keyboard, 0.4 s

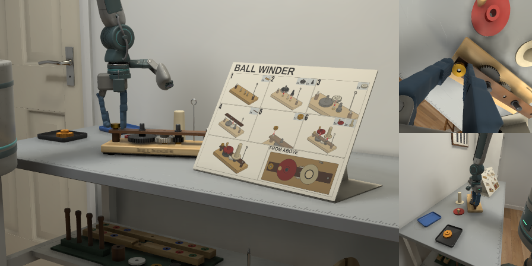R -231 287 1765, 0 100 1, 99 0 12, 27. Base. Camera 367, 0 18 98, 100 1 0

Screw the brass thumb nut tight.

> d1 e4 z13
